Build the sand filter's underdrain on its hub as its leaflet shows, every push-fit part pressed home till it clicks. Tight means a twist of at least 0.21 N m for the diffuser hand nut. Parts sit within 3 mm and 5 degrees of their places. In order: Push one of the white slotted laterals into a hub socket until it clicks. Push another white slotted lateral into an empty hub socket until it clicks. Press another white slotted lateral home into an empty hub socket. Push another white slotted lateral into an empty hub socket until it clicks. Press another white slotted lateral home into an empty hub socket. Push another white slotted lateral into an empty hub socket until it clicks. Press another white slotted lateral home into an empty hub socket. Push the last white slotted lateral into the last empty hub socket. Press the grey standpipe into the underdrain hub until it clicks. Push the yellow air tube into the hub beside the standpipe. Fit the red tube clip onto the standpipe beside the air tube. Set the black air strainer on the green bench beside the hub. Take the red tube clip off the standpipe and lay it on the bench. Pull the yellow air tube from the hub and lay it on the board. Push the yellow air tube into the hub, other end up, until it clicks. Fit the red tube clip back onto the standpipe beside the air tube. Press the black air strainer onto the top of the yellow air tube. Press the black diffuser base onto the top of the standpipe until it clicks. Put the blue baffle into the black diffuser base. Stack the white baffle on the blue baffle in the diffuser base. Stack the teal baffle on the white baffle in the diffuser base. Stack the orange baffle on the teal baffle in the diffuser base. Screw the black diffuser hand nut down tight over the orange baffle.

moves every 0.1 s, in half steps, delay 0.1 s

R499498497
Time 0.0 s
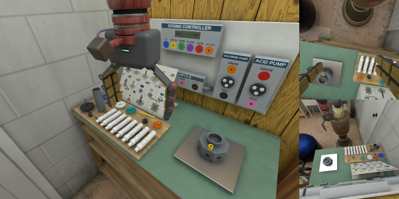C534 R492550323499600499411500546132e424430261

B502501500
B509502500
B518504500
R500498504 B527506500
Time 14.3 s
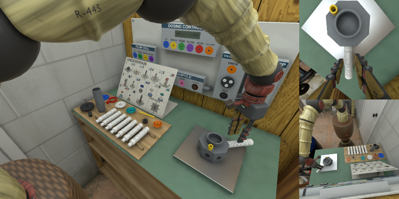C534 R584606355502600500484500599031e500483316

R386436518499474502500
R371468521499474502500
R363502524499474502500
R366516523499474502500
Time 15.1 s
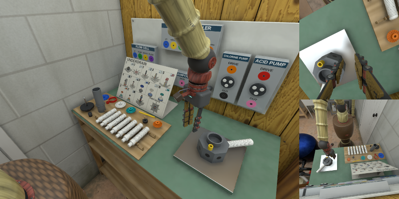C534 R534605363502600500450501587031e473460319

R364528522499476502500
R364528522499474502500
R366528523501474503500
R369528522501474503500
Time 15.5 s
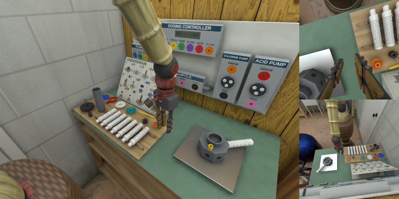C534 R507611368501600500435501576031e461457323

R375526519501476503500
R386522518499480502500
R413518513501484503500
R440512508501488503500
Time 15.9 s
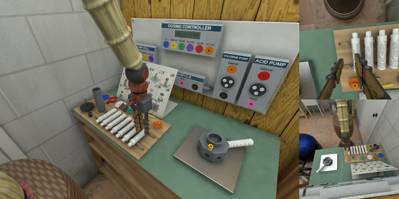C534 R484616371501600499425501566031e452456328

R471504504
hold
hold
hold
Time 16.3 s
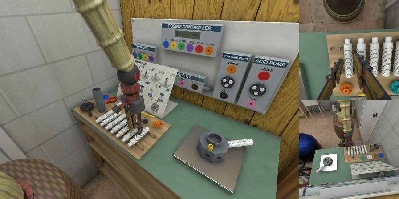C534 R480617372500600500423500564031e450456329

hold
hold
hold
R502498496
hold
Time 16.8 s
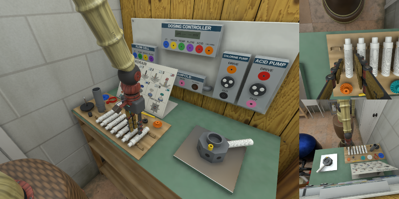C534 R481617372500600500423500564031e451456329

R502498496
hold
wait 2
R501520498
R502542501
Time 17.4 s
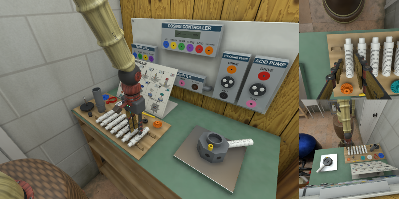C534 R481617372500600500423500564031e451457329

R501552498
R502540501501500498500
R497530496
R499520497
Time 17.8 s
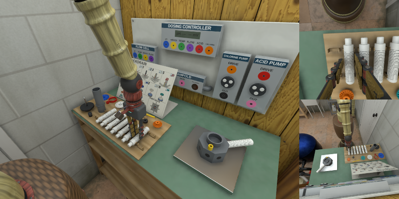C534 R481627372500600500423500564031e454464334

R499510497
hold
hold
hold
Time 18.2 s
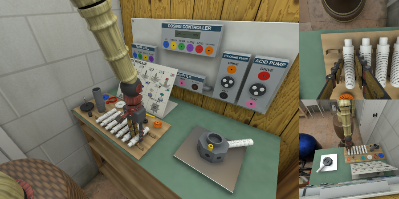C534 R481629372500600500423500564031e455465335

R499496497500500500487
hold
hold
hold
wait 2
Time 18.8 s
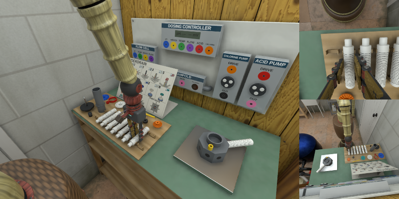C534 R481629372500600500423500564027e455465335

hold
hold
hold
hold
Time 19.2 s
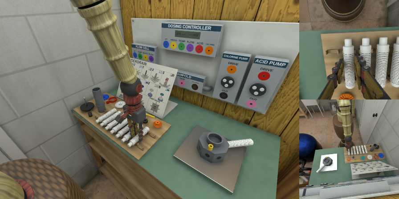C534 R481629372500600500423500564026e455465335

R501488498
R501472498
R514448498
R538426499
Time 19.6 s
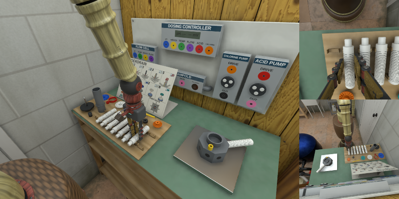C534 R482625372501600500423500564026e454462333

R571416501
R597418503
R614426505
R623430505
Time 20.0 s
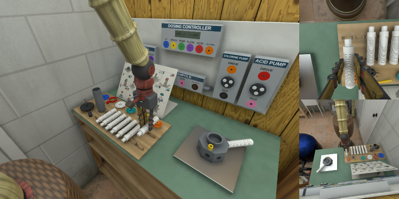C534 R499609373500600500423499564026e457455325

R623434505
R623436505
R623438505
R624438506
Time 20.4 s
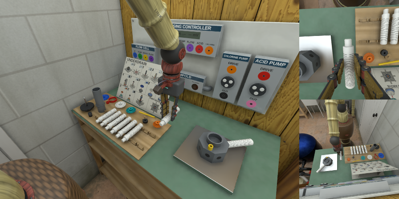C534 R524596375499600500423499564026e466456322

R623438505
R623438505
R623440505
R624442506
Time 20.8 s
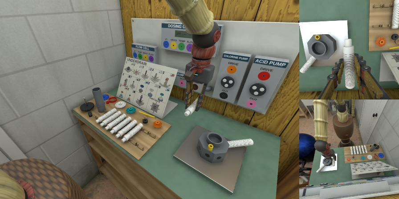C534 R550584376499600500423499564026e477461322

R624458506
R627480505
R615524503
R593570501
